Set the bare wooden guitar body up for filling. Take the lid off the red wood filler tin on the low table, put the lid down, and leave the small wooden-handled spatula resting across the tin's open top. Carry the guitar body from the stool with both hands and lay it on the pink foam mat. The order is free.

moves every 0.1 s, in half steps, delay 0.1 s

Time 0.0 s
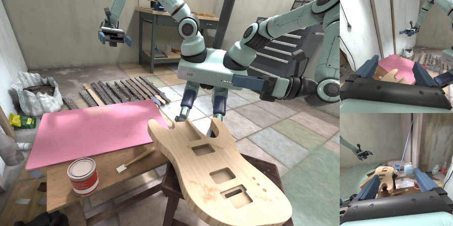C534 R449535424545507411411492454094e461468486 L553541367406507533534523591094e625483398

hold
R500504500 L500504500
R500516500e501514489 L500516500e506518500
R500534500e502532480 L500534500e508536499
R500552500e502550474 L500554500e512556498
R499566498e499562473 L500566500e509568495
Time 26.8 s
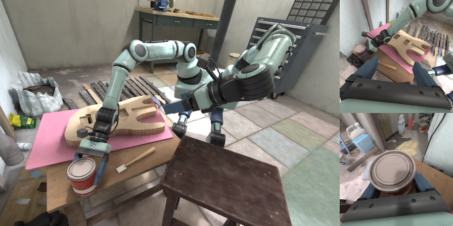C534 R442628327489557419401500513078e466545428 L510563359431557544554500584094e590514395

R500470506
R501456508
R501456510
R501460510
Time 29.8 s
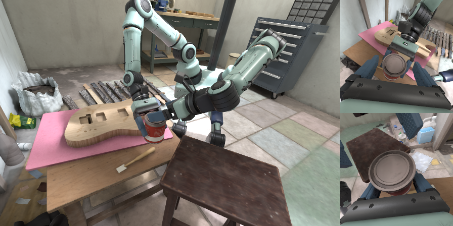C534 R498600365549557435420499439078e466506448 L498577366431557544554500584094e584519395

hold
hold
L498504501
L496508501
L491516505
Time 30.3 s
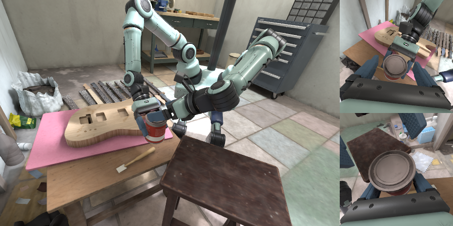C534 R498600366549557435421499439078e466506448 L498577366431557544554500584094e584519395

L488522508
R500498500499500498500 L485526512
L483528512
L485524512
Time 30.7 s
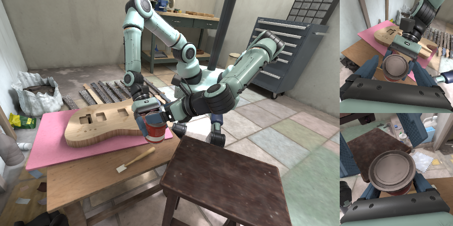C534 R498600365550557435421500439078e466506448 L496581368431557544554500584094e582520395

L488518508
hold
L497506503
hold
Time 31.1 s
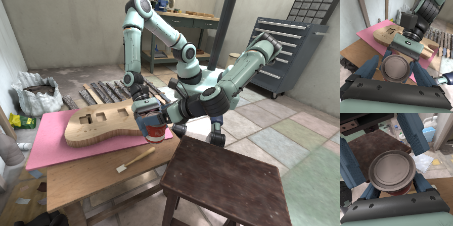C534 R498600365550557435421500439078e466506448 L494583369431557544554500584094e582521395

L500502500500500500460
L500500500500500500460
L500500500500500500460
R501496502500500500500 L500500500500500500490
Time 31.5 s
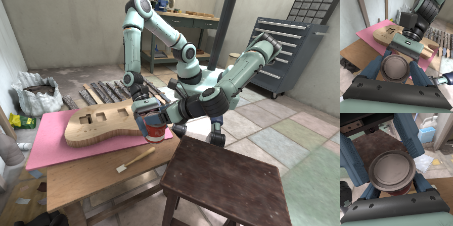C534 R498600365550557435421500439078e466506448 L494583369431557544554500584079e581522395

L500500500500500500490
L500500500500500500490
hold
R500500500 L499496498
L499490498
R500504500 L499482498
L500472500
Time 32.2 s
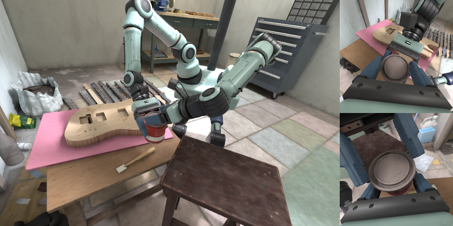C534 R498600365550557435421500439078e466506448 L494583369431558544554500584079e581521395

R499508503 L500468500
R497514503 L498466501
hold
L502494499
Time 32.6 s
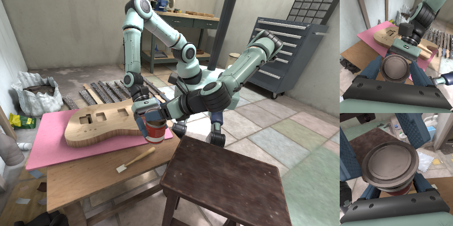C534 R498601366550557435421500439078e466507448 L494579369431557544554500584079e582520395

hold
hold
hold
R497498503 L505500496
R494498506 L514500491
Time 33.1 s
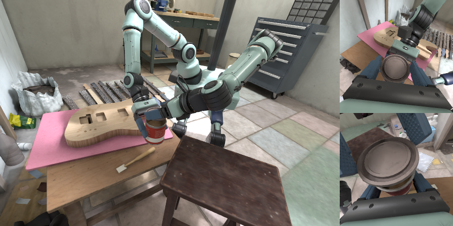C534 R498601365550557435421500439078e465507448 L494578369431557544554500584079e582519396

R482498504500504500500 L528498482
R469500496500510500500 L542498475500498500500
R446504478500518500500 L557504468
R427510459500528500500 L568512464500494500500
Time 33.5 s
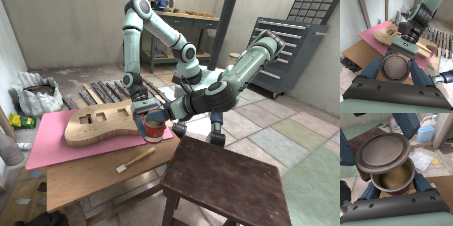C534 R495602366548558434419500441078e465507448 L499578366431557544554500584079e585519395

R409514438500536500500 L576528463500490500500
R397518421500544500500 L578542467500488500500
R389520411498548501500 L579556471500484500500
R386524408498550501500 L579564473500482500500
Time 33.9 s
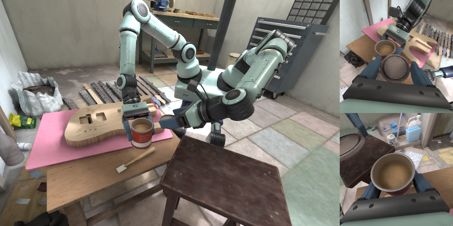C534 R483604358537558427411500455078e463511447 L508581361429557541550500587079e590518393

R382532409497550499500 L580568475500482500500
R382542414499550498500 L579570477500482500500
R381554418500550500500 L579570477500482500500
R383560424500548500500 L574570477500480500500
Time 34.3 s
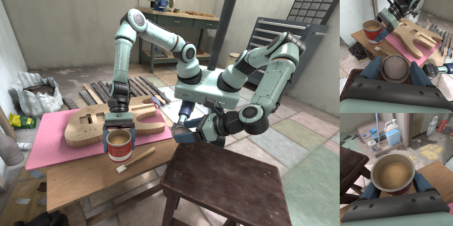C534 R464610342514557419402500483078e461524440 L522593357425557533541500591079e601520391

R393562429500544500500 L567566479499482498500
R405562438500538500500 L556562483501486497500
R428558451498530501500 L540554488499490498500
R447552463498522501500 L529548492500494500500
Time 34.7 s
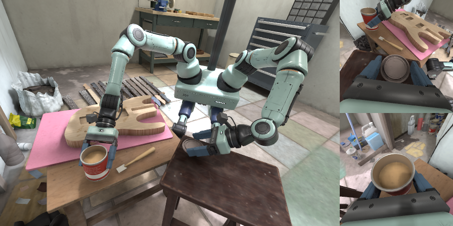C534 R447620331496558418400501505078e463537432 L532603354423558526532500595079e606523389

R470542474 L515538495
R483532482 L508532499
R492524490 L502524499
R498516494 L500516500
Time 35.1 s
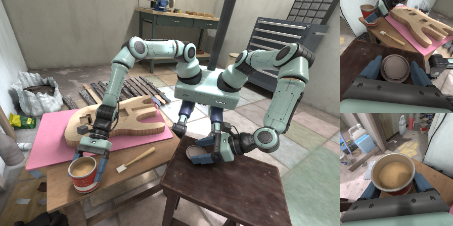C534 R442626327490557419401501513078e465543429 L535609353422557525530500595079e607526388

hold
hold
R500502500
hold
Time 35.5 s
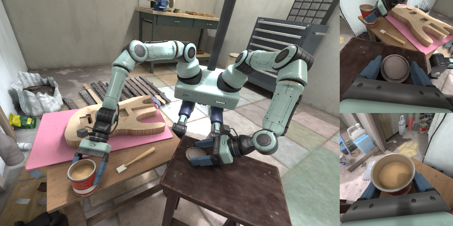C534 R442628327490557418401500513078e465546429 L535610353422557525530500595079e607527388

hold
hold
R500498500500500500500
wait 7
R500498500500500500516 L500502500500498500515
R500500500
L501502502500500500500
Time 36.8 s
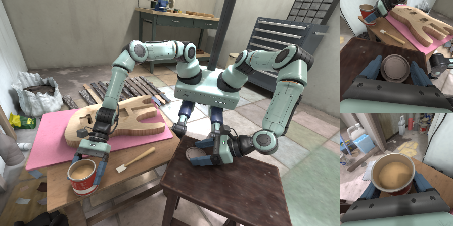C534 R442628327490557418401500513094e465546429 L535610353422557525530500595094e607527388

hold
hold
R501500504 L502498499
R502496512 L504492499
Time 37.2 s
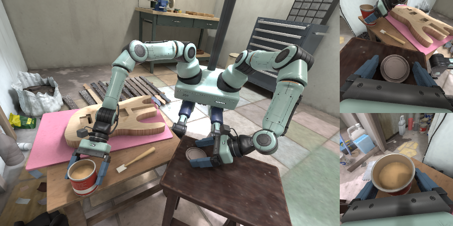C534 R442628327490557418401500513094e465546429 L535610353422557525530500595094e607527388

R504486524502500499500 L509478497
R505474539 L515460495500498500500
R516466554502504499500 L528446495500494500500
R525460567500508500500 L542436492500490500500
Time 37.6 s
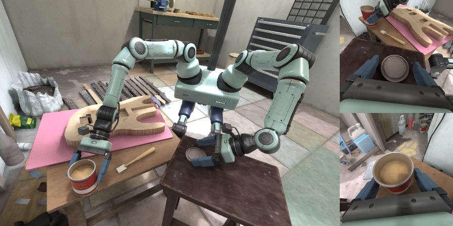C534 R443626330490557419401500513094e465539430 L536607352422557524530500595094e609524389

R545462576500516500500 L560434490500482500500
R559466579500524500500 L574436487500476500500
R562480570502526499500e571416472 L573446490500476500500
R552490554503524501500e583438459 L558460491500480500500
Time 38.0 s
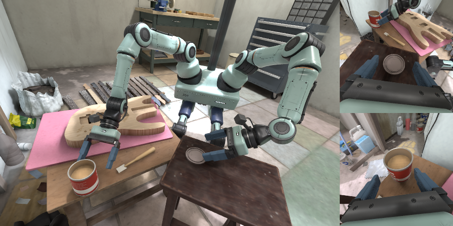C534 R450620341484557419402501520094e472523428 L545597351420557517521500598094e616513394

R541504541503520501500e606464438 L540472495500486500500
R533504529503518501500e637478424 L530480496500488500500
R532508525502516499500e671498412 L527484497500490500500
R528496520500514500500e702520412 L526484495500490500500
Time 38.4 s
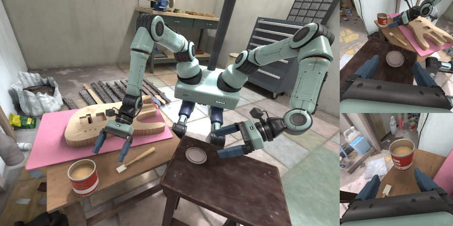C534 R457621348475558423405500531094e491518418 L552592350419557510512500599094e620509397

R526498521500514500500e726552419 L526486495500490500500
R526486514499514503460e742582436 L526484495500490500500
R528486514499514503460e750626459 L527484497500490500500e510486511
R531482511497514503460e743660487 L528484497500490500500e513482514
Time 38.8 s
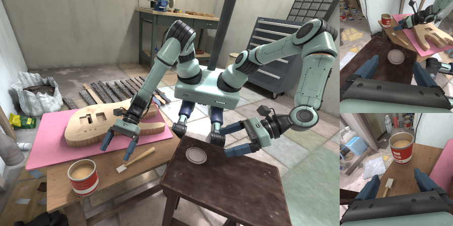C534 R461621352469559425408501538067e525528407 L556590349418557505507500600094e623506399

R535484509497514503500e722682517 L528484497500490500500
R539484508497514503500e678670538 L530484496500490500500
R540490512497514503500e635640549 L528482497500490500500
R539494514498514501500e598594547 L528484497500490500500
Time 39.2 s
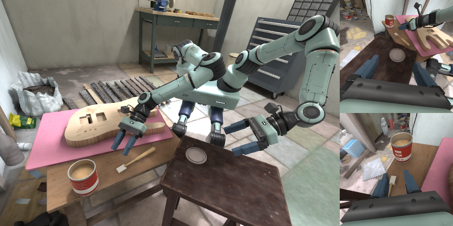C534 R466619354463558427411500545042e555553410 L560587349418557501501500600094e625503401

R542498524498516501500e581558546 L532482495500488500500
R562498538500526500500e599520559 L544476493500484500500
R582498554500536500500e614492575 L554470492500482500500
R593498561500540500500e618472584 L552470491500482500500
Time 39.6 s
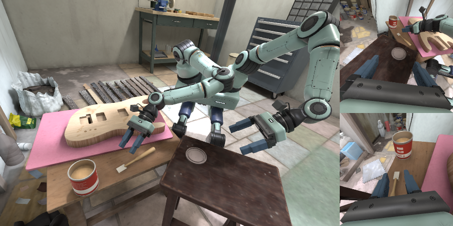C534 R473618358456558431416500554042e569559418 L566584348418557495494500600094e628499405

R588496559501538502500e600468582 L540476495500486500500
R569498546501530502500e576474569 L524486496
R550498534501520502500e551482550
R528500520500512500500e529486528
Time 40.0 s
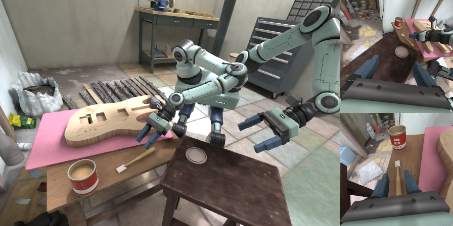C534 R485618366445557439426500568042e581555428 L572581347419557490487500599094e629497408

Re513492513
hold
hold
hold
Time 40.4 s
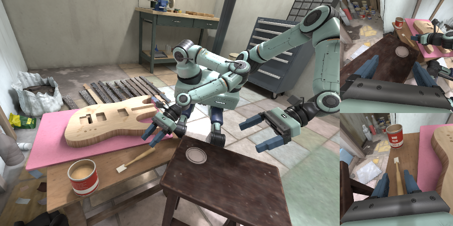C534 R488618368441557442430500571042e585554431 L572581347419557489487500599094e629497408

R497508497
R491516492
R485532486
R479546482
R474556479
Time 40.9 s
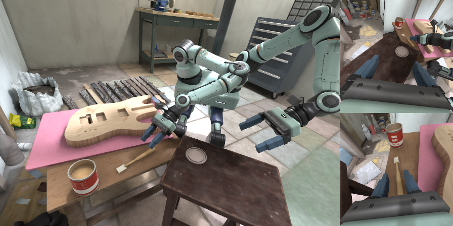C534 R487620367441557442430500571042e583557430 L572581347419557489487500599094e629497408

R474560479e471562484
R476556481e476562491
R482550485e480556496
R489538491e487540500
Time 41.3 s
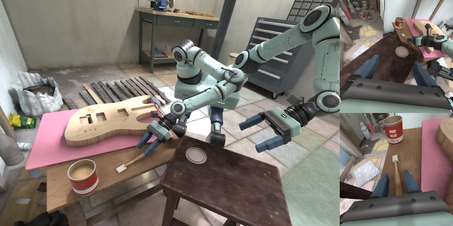C534 R483629364441557442430500571042e579566428 L572581347419557489487500599094e629497408

R494526494e492530503
Re496516501
R499506498
hold
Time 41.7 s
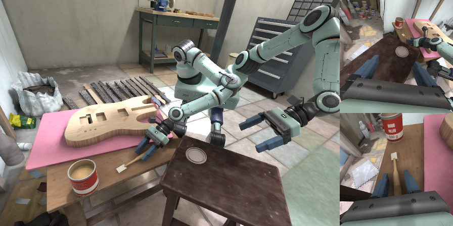C534 R482633363441557443430500571042e578570428 L572581347419557489487500599094e629497408

R500500500500500500460
R500500500500500500460
R500500500500500500460
hold
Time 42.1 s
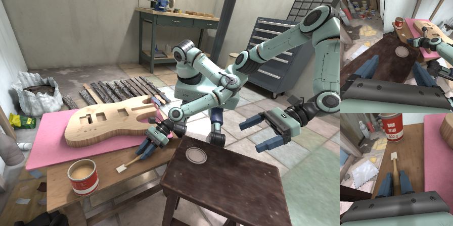C534 R482634363441557442430500571016e578570428 L572581347419557489487500599094e629497408

R500498500
R500490500
R500480500
R500462500
R500450500
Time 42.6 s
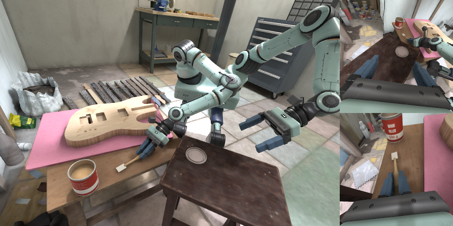C534 R482632363441557442430500571016e578568427 L572581347419557489487500599094e629497408

R500448500
R500458500
R500474500
R500486500
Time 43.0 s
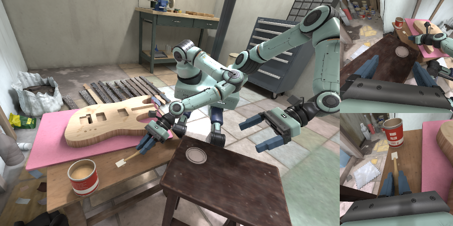C534 R482625363442557442430500571016e579562426 L572581347419557489487500599094e629497408

hold
hold
hold
hold
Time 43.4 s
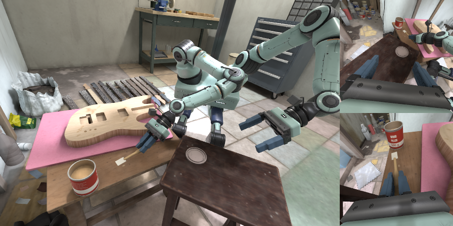C534 R482623363441557442430500571016e579561426 L572581347419557489487500599094e629497408

R497490499
R494476496e496486495
R488454489500498500500
R479434482502494499500
R465422472502490499500
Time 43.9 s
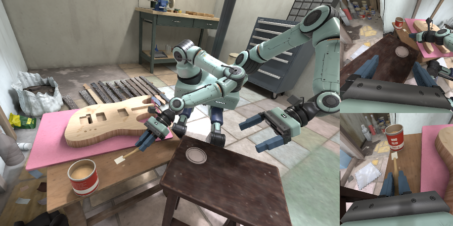C534 R481618362442557442429500571016e578557425 L572581347419557489487500599094e629497408

R450420460502486499500
R433434445500480500500
R417452431500476500500
R404472419500472500500e384508432
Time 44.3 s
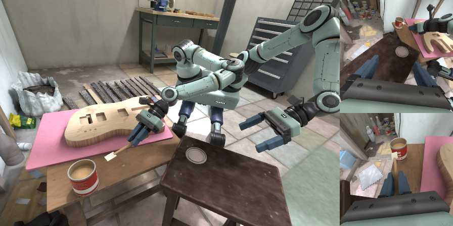C534 R472608354448558438423500564016e569550417 L572581347419557489487500599094e629497408

R396486413502470499500e367516433
R393494410502468499500e359520440
R394500412502468499500e347520449
R402502417500470500500e356520463
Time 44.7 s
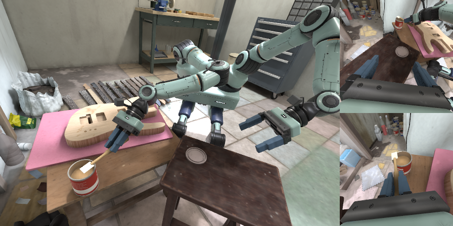C534 R458606342457559432415500553016e554551409 L572581347419557489487500599094e629497408

R412506427500474500500e364520475 L500498500
R432512443499480498500e392520486
R452520459499486498500
R473524476
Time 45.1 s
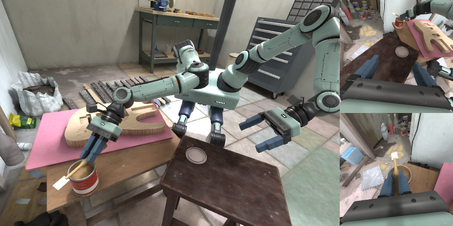C534 R444607330468560426408500540016e529555404 L572581347419557489487500599094e629497408

R487526487500496500500
R496522495
R499516498
hold
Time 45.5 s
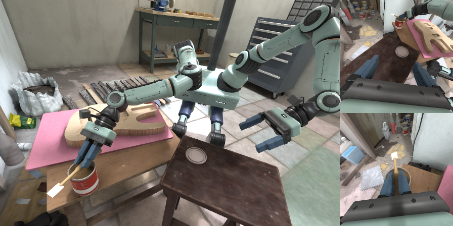C534 R442611329469559426408500539016e526557404 L572581347419557489487500599094e629497408

hold
R500502500
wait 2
R500500500500500500522
hold
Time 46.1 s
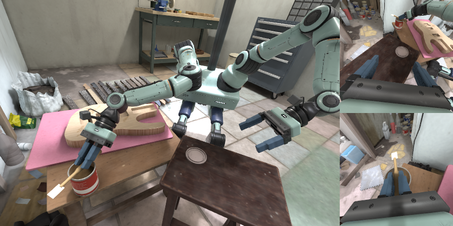C534 R442611329469560426408500539016e526557404 L572581347419557489487500599094e629497408

hold
hold
R500496500
R501490502
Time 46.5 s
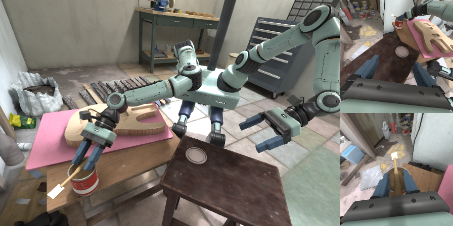C534 R442611329469560426408500539038e526557404 L572581347419557489487500599094e629497408

R501480504
R502466506
R506450511e516472499
R509434520e523462499
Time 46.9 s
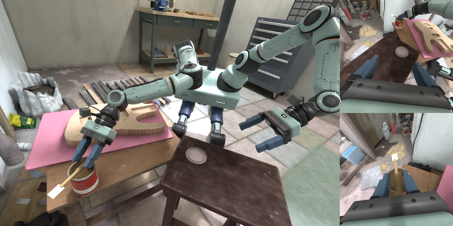C534 R443607330469559426408500539038e527554404 L572581347419557489487500599094e629497408

R513420532e534452501
R517410545e539438503
R524402557e544434506
R530396568e553426512
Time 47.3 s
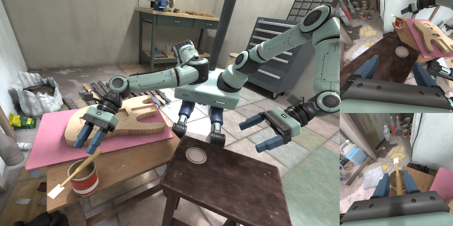C534 R445596334469559426408500539038e531549404 L572581347419557489487500599094e629497408

R530400570e551432514
R529410566e543438515
R523428555
R517446543
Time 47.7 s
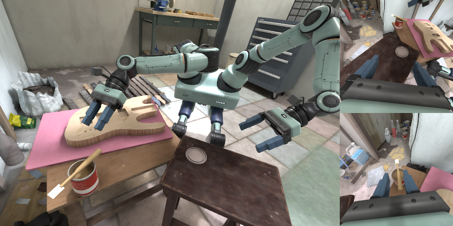C534 R449581345469559426408500539038e539538406 L572580347419557489487500599094e629497408

R512464528
hold
hold
hold
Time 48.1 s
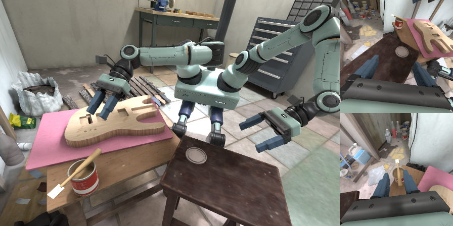C534 R451575349469559426408500539038e542532407 L572581347419557489487500599094e629497408

hold
hold
hold
hold
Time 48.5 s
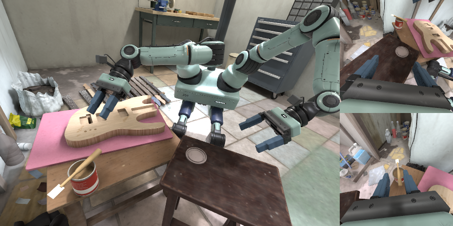C534 R451575349469560426408500539038e542532408 L572581347419557489487500599094e629497408

hold
hold
hold
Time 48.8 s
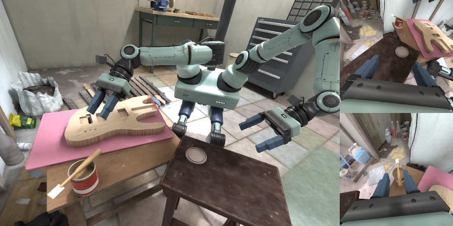C534 R451575349469560426408500539038e542532408 L572581347419557489487500599094e629497408

hold
hold
hold
hold
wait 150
done
